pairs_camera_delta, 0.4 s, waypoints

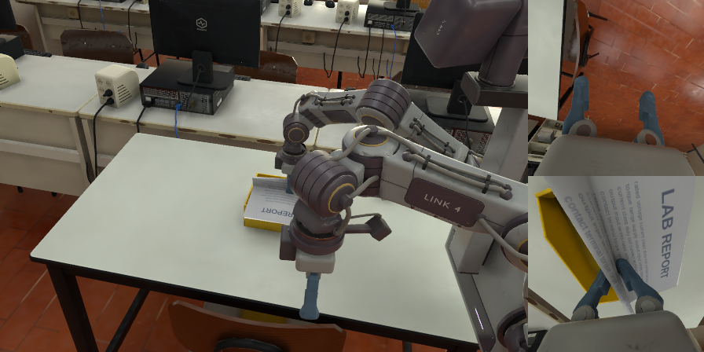R 72 30 1201, -3 81 58, -22 56 -80, 1. L 63 152 635, -3 81 59, -8 59 -81, 72. Base. Camera 833, 3 -81 -59

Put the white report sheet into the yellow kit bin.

R: position x=+4 y=+16 z=+67 rotation rx=+0.4 ry=+0.0 rz=-0.1 grip=-1 | L: rotation rx=-0.1 ry=+0.0 rz=+0.0
